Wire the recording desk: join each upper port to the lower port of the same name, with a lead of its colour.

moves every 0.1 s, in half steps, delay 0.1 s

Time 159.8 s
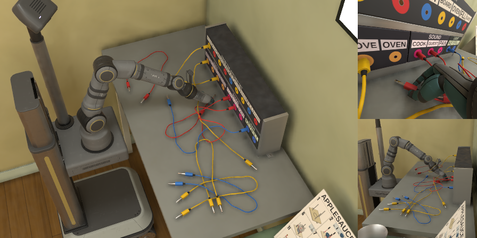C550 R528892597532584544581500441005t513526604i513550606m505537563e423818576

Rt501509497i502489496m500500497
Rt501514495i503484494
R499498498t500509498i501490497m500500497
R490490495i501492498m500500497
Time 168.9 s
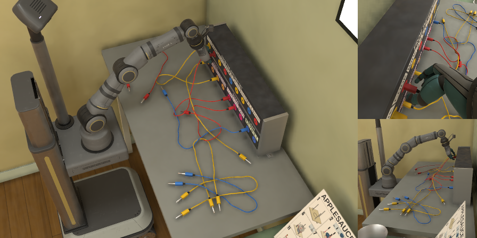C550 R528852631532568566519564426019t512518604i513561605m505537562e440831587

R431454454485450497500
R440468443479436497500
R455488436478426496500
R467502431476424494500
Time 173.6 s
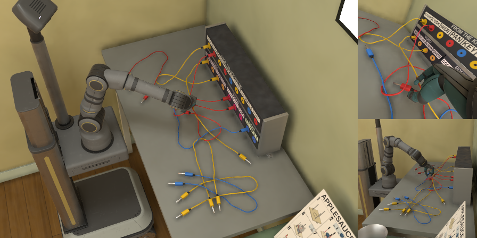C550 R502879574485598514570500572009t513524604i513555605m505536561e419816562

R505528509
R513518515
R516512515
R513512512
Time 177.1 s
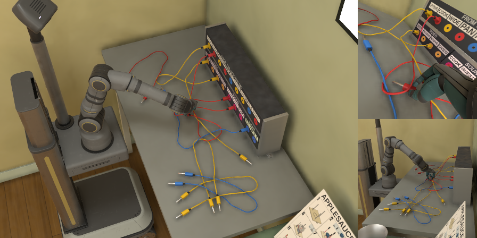C550 R504888577486598513570500571004t513526604i513549605m506537557e421817562

Rt500497500i500503500
R502502499t500496500i499507500m500500502
Rt500498500
Rt500505500i500496500m500500505
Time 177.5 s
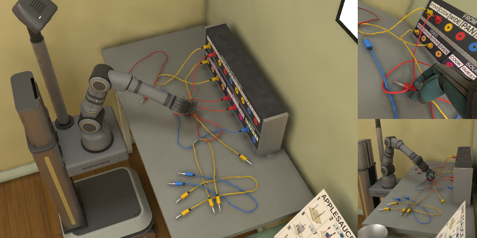C550 R504888577486598513570500571009t512523604i513552605m506537557e421817562

Ri500496500
R500500500
Rt500504500i500495500
Rt500502499i500497499
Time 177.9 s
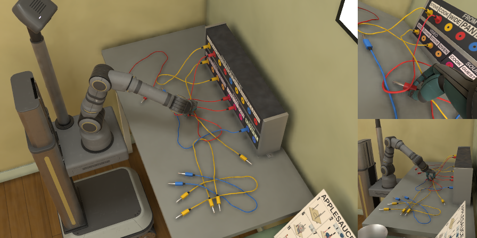C550 R504888577486598513570500571005t512526604i513551605m506537562e421817562

Rt501507498i501492498m500500499
Rt501512496i502488495m500500497
Rt501513496i502488495
Rt501513496i502487495m500500497
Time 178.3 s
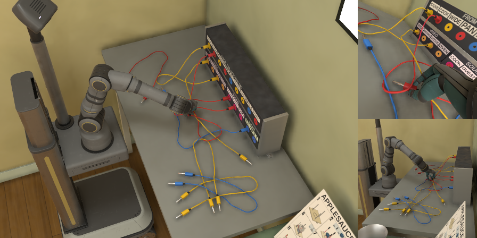C550 R504888577486598513570500571003t513527604i513549605m506537561e421817562

Ri502488496m500500497
Rt502514496i502489496
Rm500500497
hold
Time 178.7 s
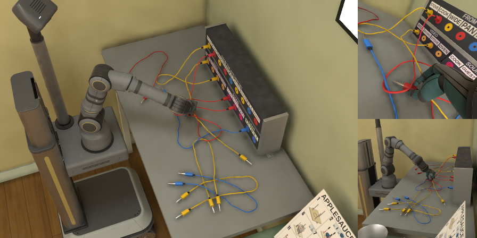C550 R504888577486598513570500571003t512527604i513549605m506537557e421817562

hold
R508498488t502515495i502486495m500500498
R515494471i502485494m500500498
R527486440m500500498
R535472415500502500500t502516494i503484494m500501498
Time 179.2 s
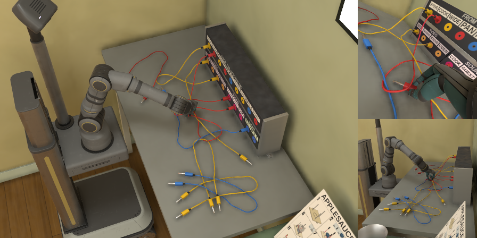C550 R504888576486598513570500571003t513528604i513549605m506537555e422817562

R524434418503512500500
R512396434507528499500
R508378451511546498500
R517382456514562498500
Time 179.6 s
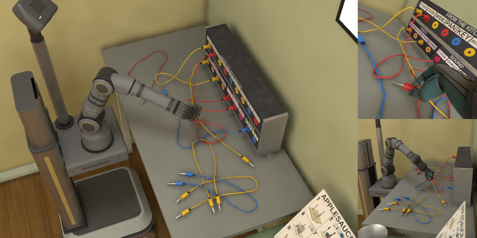C550 R508881565487598515573499568003t513528604i514549605m506538553e424818560

R533402453516572497500
R543420449517576496500
R551432446518576493500
R555440444518576490500
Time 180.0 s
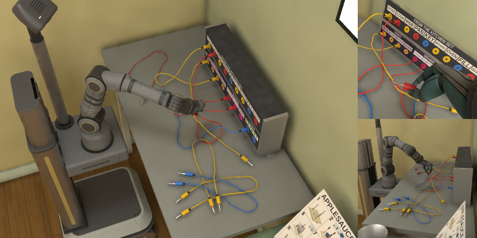C550 R512864558495597526592494539003t512528604i514549605m506538553e418816560

R558446445516578488500
R558452445515578487500
R556456446513578484500
R555462447510576484500
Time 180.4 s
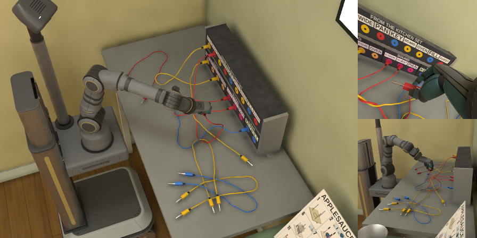C550 R521856550512594533599488499003t512528604i514549605m506538553e417816560

R553466451507570483500
R549472455507564483500
R544478459505558485500
R540484463504554486500
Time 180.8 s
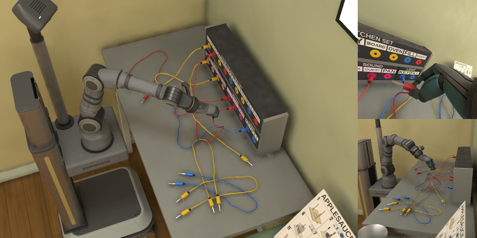C550 R530850542531591529590481462003t513528604i514549605m506538553e417815561

R538488467502550487500
R535490470501546489500
R535492473501544489500
R536494474501544489500
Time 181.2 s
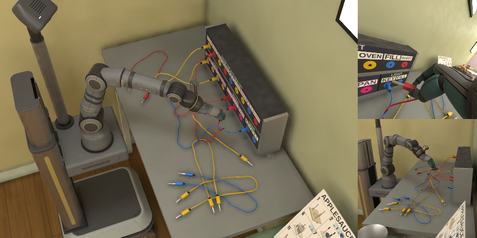C550 R536848536544588520575476439003t513528604i514549605m506538553e419816563

R542498475501544489500
R547504478498546489500
R555510481497548487500
R562518489497548487500
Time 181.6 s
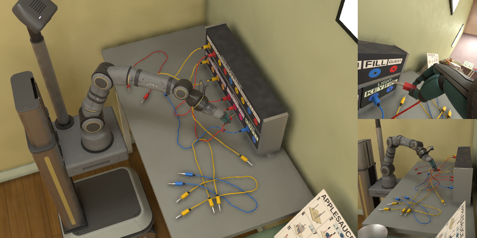C550 R542848531552585509558473423003t513528604i514549605m506538553e425818566

R561522497495540488500
R552522502498530491500
R539520506498520494500
R526516506499512496500
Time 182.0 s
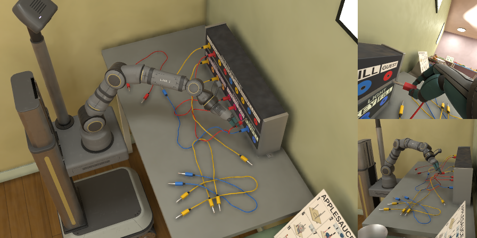C550 R551851530557582496538469413003t513528604i514549605m506538553e436825573

R517512504499508498500
R510506502499504498500
hold
R503500500
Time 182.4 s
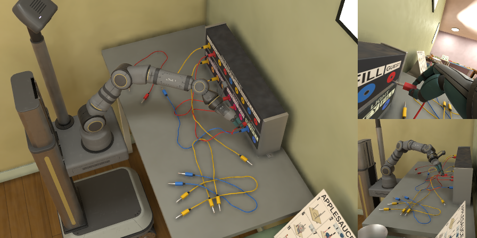C550 R554853530558581492533468411003t513528604i514549605m506538553e440828575

hold
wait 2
R500500500
R500500500500502500500
R500500500502506499500
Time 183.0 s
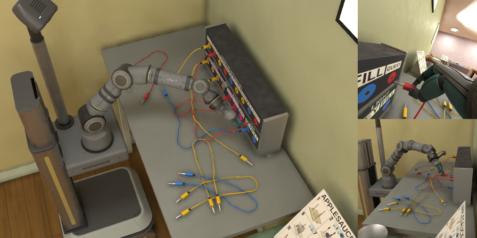C550 R555853530558581491532467411003t513528604i514549605m506538553e441828575

R500502497502512499500
R500502497503518497500
R500504497503524495500
R500504497503524495500
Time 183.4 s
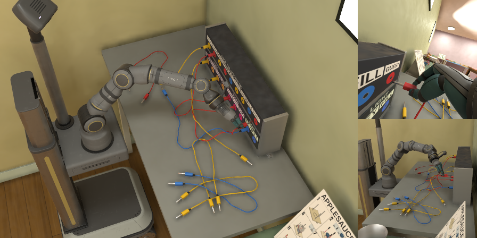C550 R554853530558581489527468409003t513528604i514549605m506538553e442829576

R500502497502522496500
R500502497502516499500
R500500500502510499500
hold
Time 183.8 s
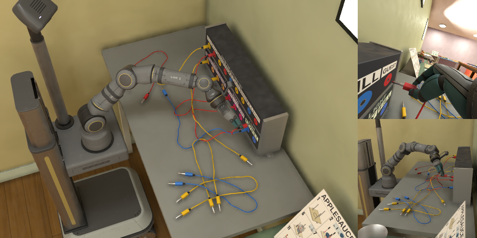C550 R554854530558580483516469406003t513528604i514549605m506538553e444832578

R500500500
hold
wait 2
R498496501494502500500
R498494504490502501500
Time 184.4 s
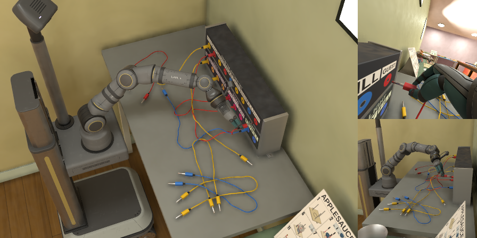C550 R555854530558579483514469406003t513528604i514549605m506538553e445833578

R500492506487502500500
R501492507487502500500
R505494506
R511496506
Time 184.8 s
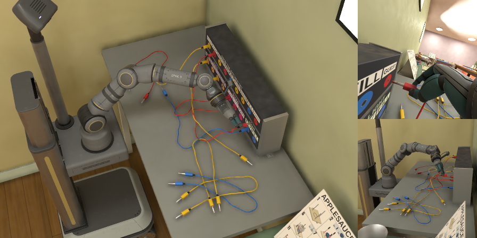C550 R554853530558578477513464408003t513528604i514549605m506538553e445833580

R514498504
R514498504
R515500505
R515500505
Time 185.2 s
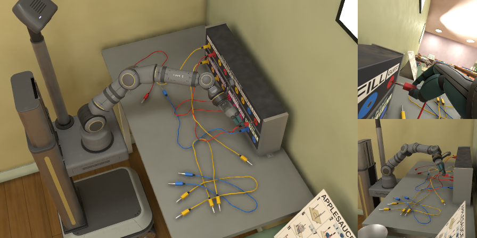C550 R556852531558578476513462408003t513528604i514549605m506538553e447835580

R515500505
R514500504
hold
hold
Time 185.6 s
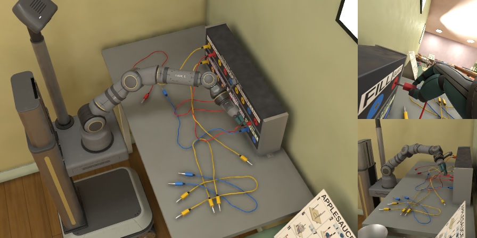C550 R558852532558578476513462408003t513528604i514549605m506538553e449837579

R503498500
hold
hold
hold
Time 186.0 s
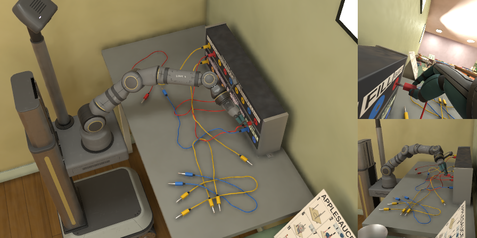C550 R559852532558578476513462408003t512528604i514549605m506538553e449838579

R503500500t503521492i503479490
R511500504t504527487i505473485
R521500509t504528487
R530500511i505473485
R535500512
R535502512
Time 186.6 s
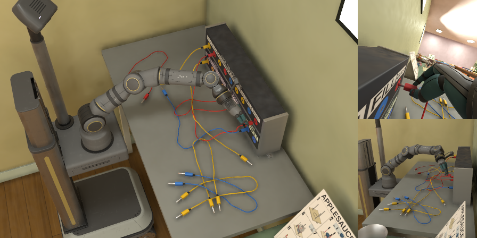C550 R561852533558578476513462408002t510529604i513549605m506538553e452840578

R533502514500498500500
R532502512
R529506512
hold
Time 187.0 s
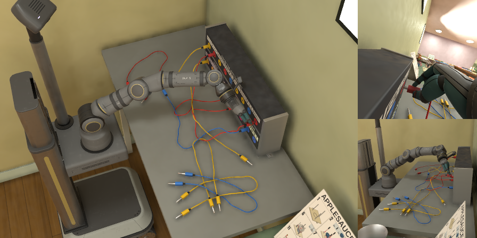C550 R564851534557578475512462408000t502530602i514547605m506538553e456846574

hold
hold
hold
hold
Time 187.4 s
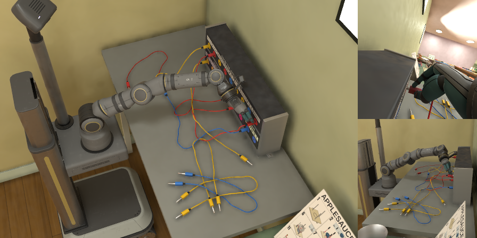C550 R565851535557578475513462408000t500531602i515546604m506538553e459849572

R504508499t510517494i502484492
R496512495t502504499i500496498
R493512495t500499500i500501500
R493512495t500498500i499502500
R495510494t500498500i499502500
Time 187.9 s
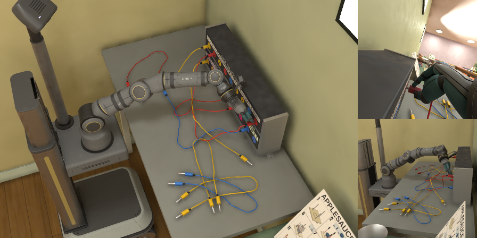C550 R565852535558578476513462408000t500530602i515547604m506538553e456846574

Rt500497500i499502500
Rt503494501i499506500m500499502
Rt507494502i498508501m500499506
Rt509496502i497510501m500498506
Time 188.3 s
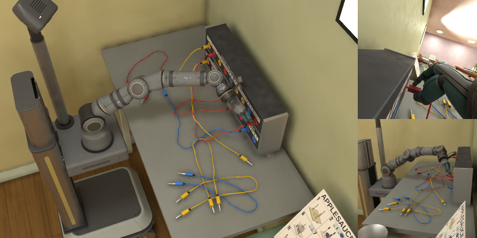C550 R565852535558578476514462409004t501527602i515549604m506538553e455844575

Rt509498502m500499506
Ri499501500m500500502
Ri500498500m499500502
R493498498t502502500i501499500m499501503
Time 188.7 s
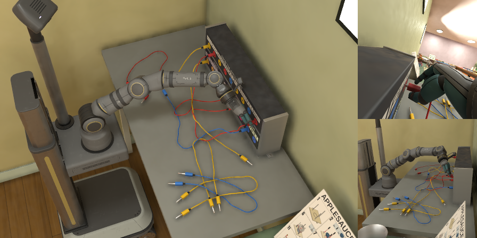C550 R564853534558578476513462408012t511523604i512559605m506536560e455844575

R481498493t502506499i501495499m500500502
R471498488t501503500i500498500m500501502
R464500486t501504500i500496500
R468500488
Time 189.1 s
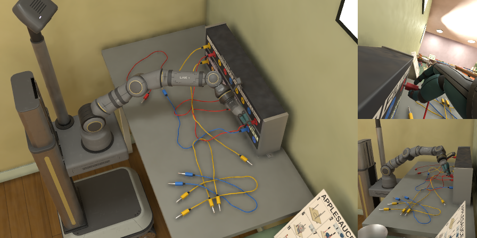C550 R562853533558578476513462408007t513526604i513555605m505536562e453841577

R477500491t500504500i500496500
R486500493t500498500i500496500
Ri500496500
R500500500i501496500
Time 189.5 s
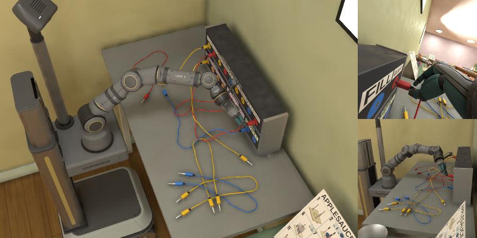C550 R558853532558578476514462408003t513529604i513552605m505537562e449837580

R507500502t501507499i501496499
R512500505t501517495i502488495m500500497
R515500505t500504500i500499500m500499500
R518500506t500503499i500496499
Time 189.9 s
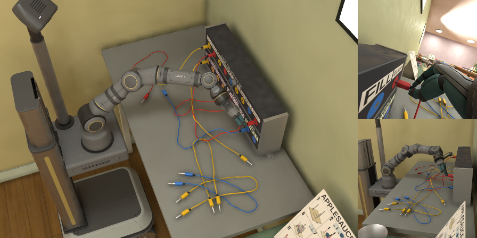C550 R559853532558578476513462408000t513531604i514547604m505537562e449837579

R521500509t502512495i502487495m500500499
R522502507t504522490i505477489m500500497
R525502510
R525504510t504515494i503483492m500500497
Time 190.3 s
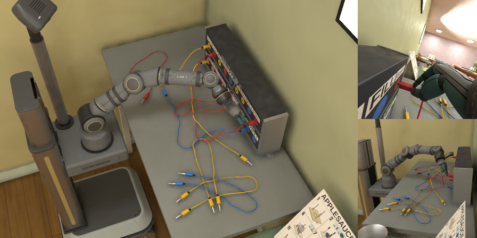C550 R560852532557578476513462408000t510533603i514546604m505537560e451840578

Rt504510496i502489495m500500497
Rt504505499i501493498
R515506505t503503500i500496499
hold
